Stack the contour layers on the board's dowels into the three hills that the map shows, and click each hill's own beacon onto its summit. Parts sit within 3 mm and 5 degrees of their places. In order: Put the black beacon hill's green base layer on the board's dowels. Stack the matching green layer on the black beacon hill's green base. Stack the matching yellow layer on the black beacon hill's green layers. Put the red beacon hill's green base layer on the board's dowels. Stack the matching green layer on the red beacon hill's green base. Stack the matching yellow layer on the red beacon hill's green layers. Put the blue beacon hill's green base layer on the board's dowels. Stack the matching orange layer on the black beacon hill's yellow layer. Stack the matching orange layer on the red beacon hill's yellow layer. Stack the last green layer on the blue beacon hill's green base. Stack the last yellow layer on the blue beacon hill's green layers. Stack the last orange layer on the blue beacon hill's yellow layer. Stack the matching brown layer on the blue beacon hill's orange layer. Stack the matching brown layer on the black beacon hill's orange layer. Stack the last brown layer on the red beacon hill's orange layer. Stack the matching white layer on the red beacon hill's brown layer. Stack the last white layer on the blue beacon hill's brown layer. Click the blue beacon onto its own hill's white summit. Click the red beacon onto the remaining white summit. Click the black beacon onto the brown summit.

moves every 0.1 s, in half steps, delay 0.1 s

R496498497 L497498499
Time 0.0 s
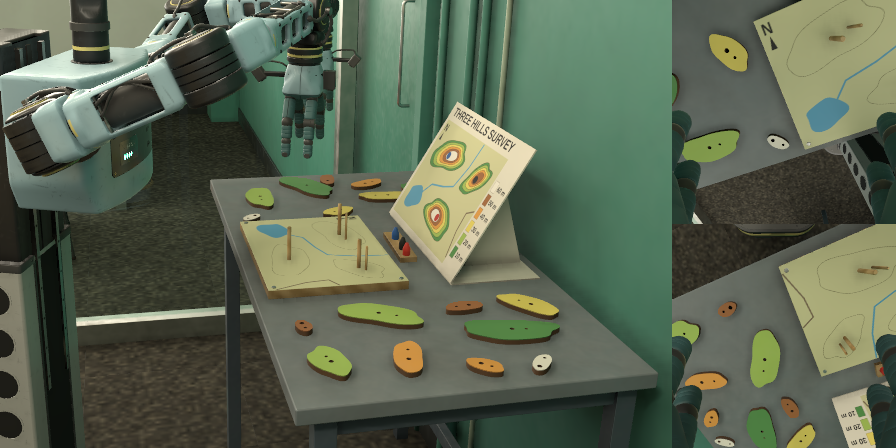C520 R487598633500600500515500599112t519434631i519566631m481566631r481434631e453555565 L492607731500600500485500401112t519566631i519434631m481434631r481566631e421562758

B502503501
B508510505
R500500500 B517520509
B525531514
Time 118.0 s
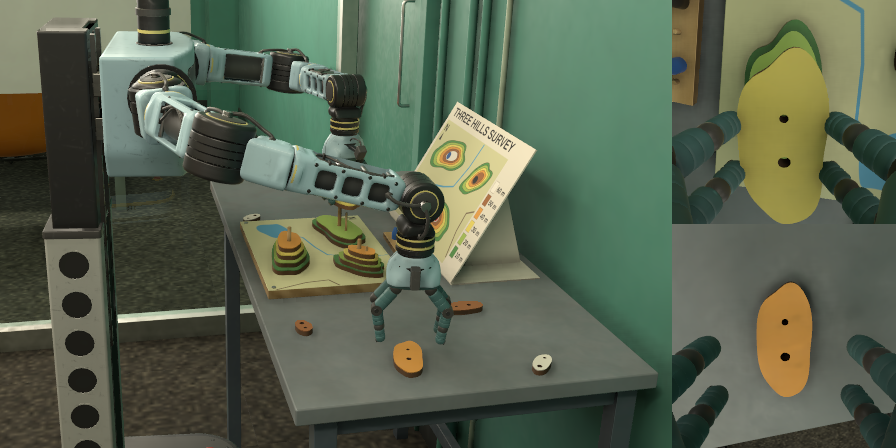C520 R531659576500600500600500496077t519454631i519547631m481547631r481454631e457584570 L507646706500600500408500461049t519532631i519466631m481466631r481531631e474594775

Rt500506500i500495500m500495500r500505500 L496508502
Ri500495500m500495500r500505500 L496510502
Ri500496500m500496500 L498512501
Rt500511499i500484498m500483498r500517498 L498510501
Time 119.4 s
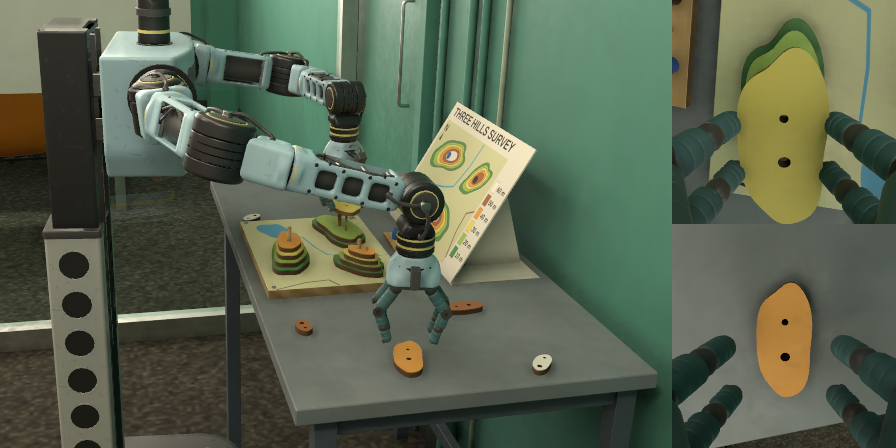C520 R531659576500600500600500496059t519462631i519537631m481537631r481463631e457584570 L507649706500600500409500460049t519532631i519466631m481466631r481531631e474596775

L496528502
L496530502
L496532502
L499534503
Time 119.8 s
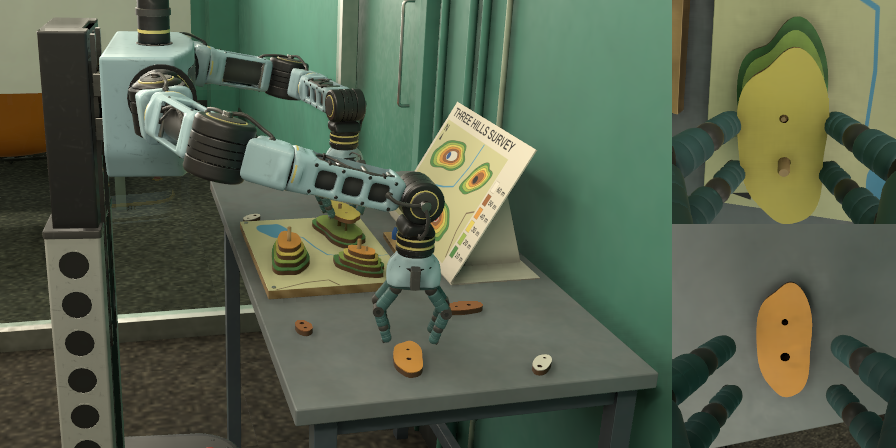C520 R531659576500600500600500496059t519462631i519537631m481537631r481463631e457584570 L507654706500600500409500459049t519532631i519466631m481466631r481531631e474598775

L498532501
L498526501
L498518501
hold
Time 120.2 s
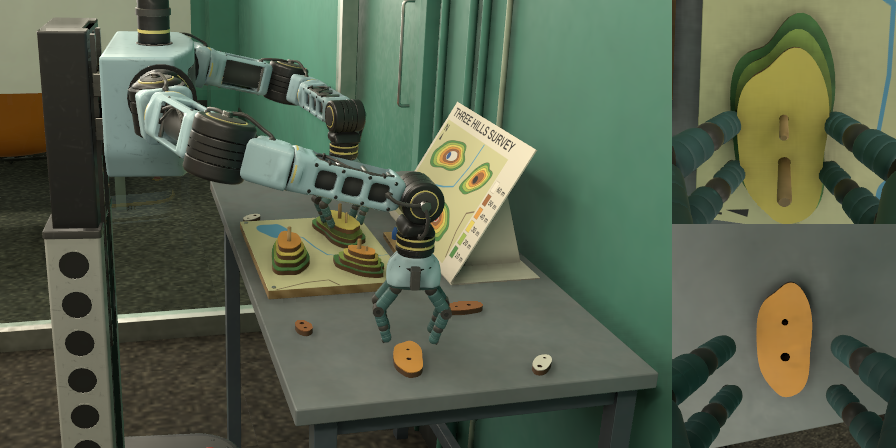C520 R531659576500600500600500496059t519462631i519537631m481537631r481463631e457584570 L507659706500600500409500460049t519532631i519466631m481466631r481531631e473601775

hold
L496500502
hold
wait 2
R499514503
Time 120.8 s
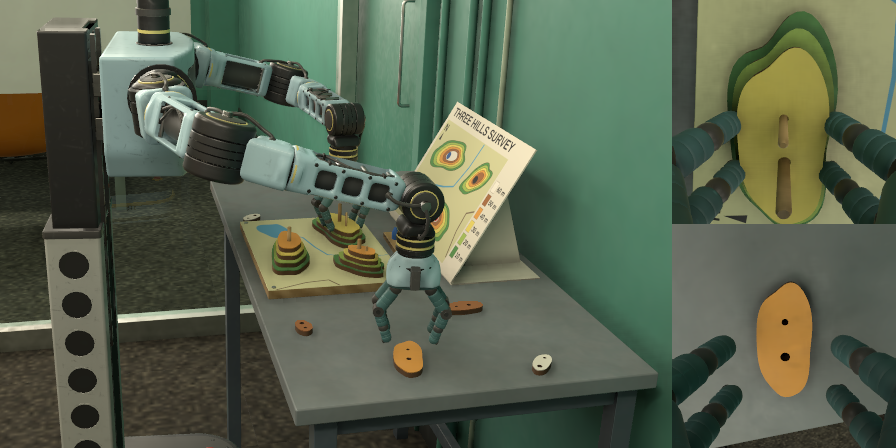C520 R531659576500600500600500496059t519462631i519537631m481537631r481463631e457584570 L507660706500600500409500460049t519532631i519466631m481466631r481531631e473601775

R499530503
R498546501
R498550501
R496546502
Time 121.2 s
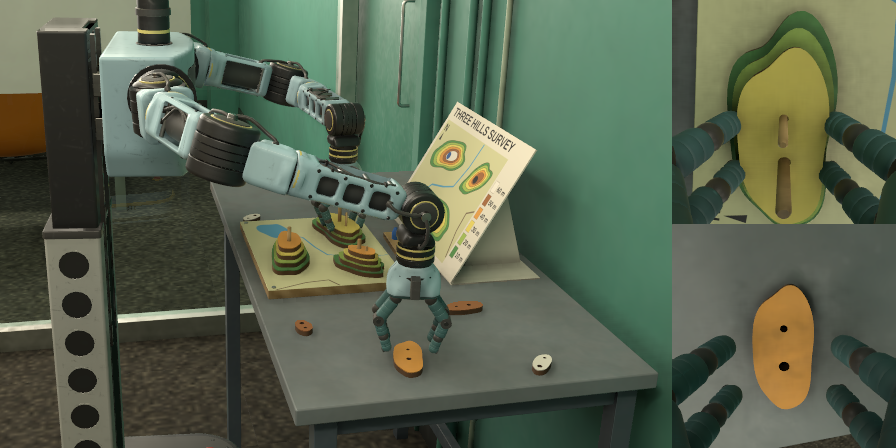C520 R531664576499600500600501496059t519462631i519537631m481537631r481463631e458585571 L507660706500600500409500460049t519532631i519466631m481466631r481531631e473601775

R496534502
R496520502
hold
hold
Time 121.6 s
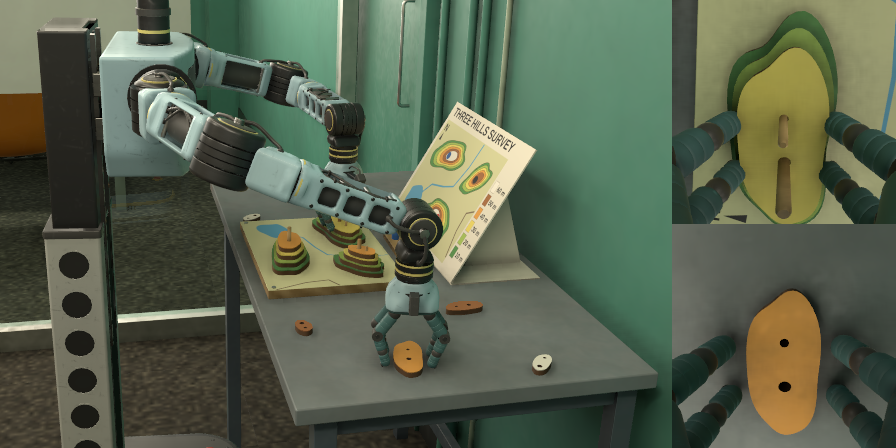C520 R531670576500600500600500496059t519462631i519537631m481537631r481463631e460587572 L507660706500600500409500460049t519532631i519466631m481466631r481531631e473601775

hold
Rt500506500i500494500m500494500r500506500 Lt500480495i500534488m500535488r500467488
Rt500512500i500488500m500488500r500512500 Lt500493499i500512498m500512498r500488498
Rt500512500 Lt500501500i500499500m500499500r500501500
R498500501t500512500i500488500m500488500r500512500 Lt500503500i500497500m500497500r500503500
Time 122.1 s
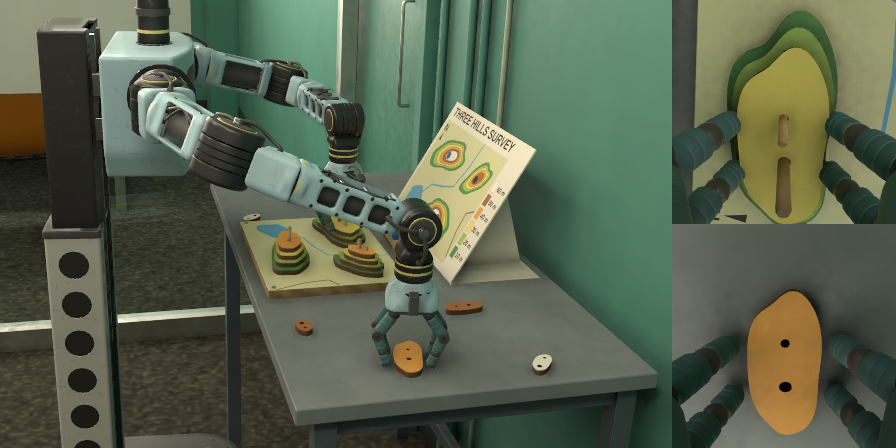C520 R531670576500600500600500496050t519467631i519534631m481533631r481466631e460587572 L507660706500600500409500460050t519532631i519466631m481466631r481532631e473601775

R498492501t500505499i500493499m500494499r500507499 Lt500505500i500496500m500495500r500505500
R499476503t500515495i500476493m500477493r500523493 L498496501t500509500i500492500m500492500r500510500
R498444505499498498500t500525490i500461483m500463483r500537483 L498486501i500493500m500494500
R495412516499490498500t500528488i500457478m500458479r500541479 L497470504t500504500i500497500m500497500r500505500
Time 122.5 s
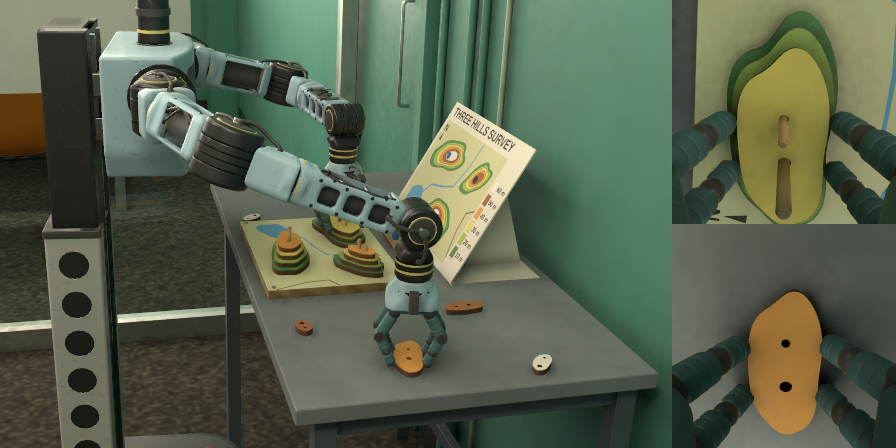C520 R531669576500600500600501496040t519473631i519529631m481528631r481472631e459587571 L507660706500600500409500460061t519538631i519461631m481461631r481537631e473601775

R490388541500470500500r500540480e481472490 L497442504e503490501
R484384572500444500500e486470494 L497418504e508458502
R478398607501418502500 L498416501e508458502
R474422630500398500500 L498432505e506460503
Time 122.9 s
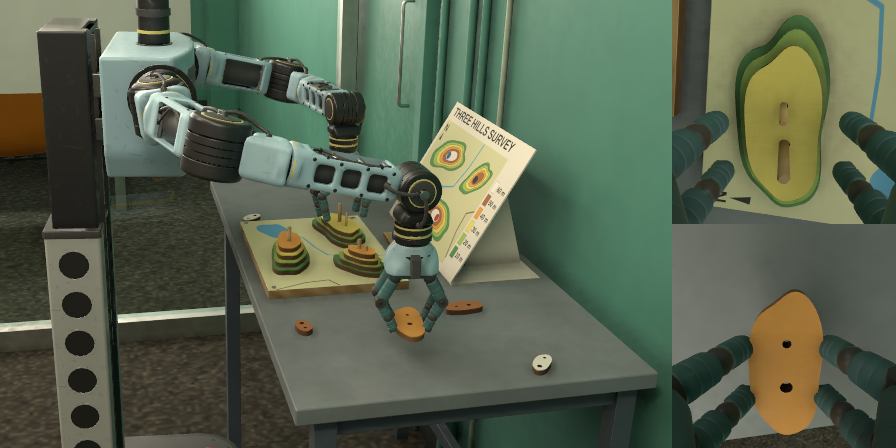C520 R530654581500600500600500510039t519474630i519529631m481528631r481473631e456583569 L507653706500600500409500459068t519542631i519458631m481458631r481542631e473599775

R470452643499386503500 L497458520
R469474650499380503500 L496480543498504501500
R467490654501378502500 L493498581500508500500
R467498654501378502500 L490512617500512500500
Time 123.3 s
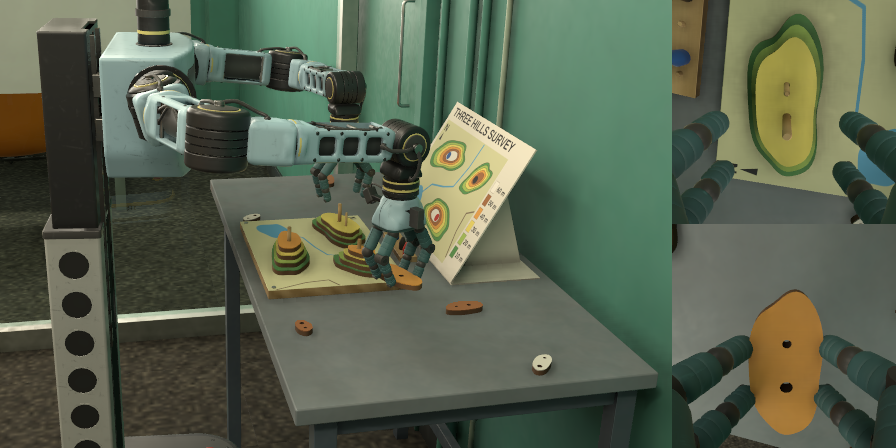C520 R527644602500600499577500564039t519474630i519529631m481528631r481473631e457581570 L507644709500600500408500460068t519542631i519458631m481458631r481542631e473594778

R467500654501378502500e557484538 L488518643500514500500
R467500654501378502500e568484550 L487520657500514500500
R467502654501378502500e572484559 L486522664500516500500
R467502654503378501500e575488568 L486524669501516502500
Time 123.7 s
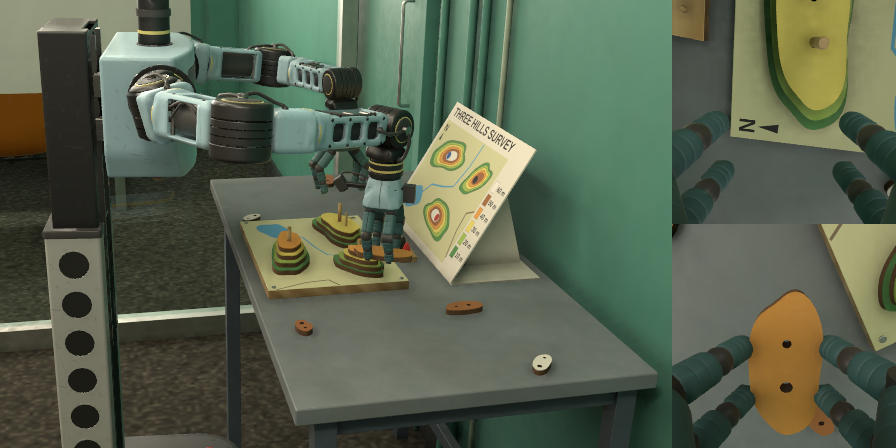C520 R522644627500600499520501598039t519474630i519529631m481528631r481473631e466579576 L505646729500600499406500467068t519542631i519458631m481458631r481542631e463594793

R467502654503378501500e577490579 L486524669501516502500
R467502654503378501500e574490587 L485524667503516501500
R469502653502380499500t499526490e571496594 L487524666502516499500
R468502651502380499500e567498605 L487522666502516499500
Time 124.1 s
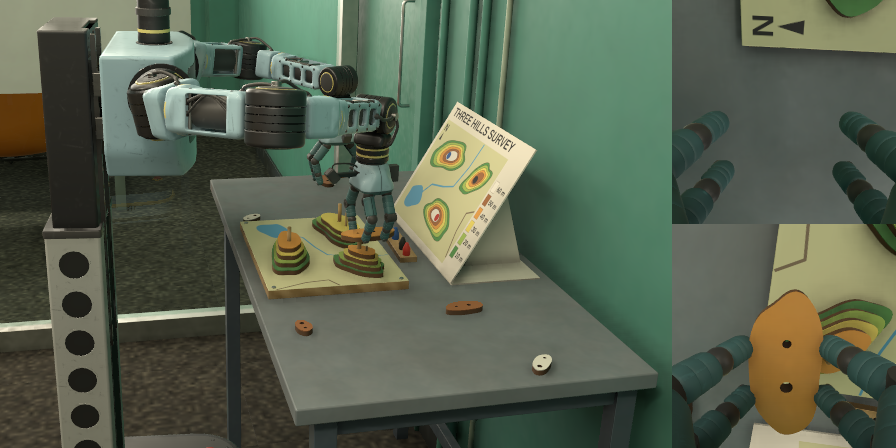C520 R517644652500600499453500588039t519474630i519529631m481528631r481473631e478577587 L504650756500600499403500475068t519542631i519458631m481458631r481542631e446593807

R468502651502380499500e561502610 L487522666502516499500
R468504651503378501500e554504618 L486522664503516501500
R468504651503378501500e547508629 L486522664503516501500
R469504649503380501500e536508630 L487522661503516501500
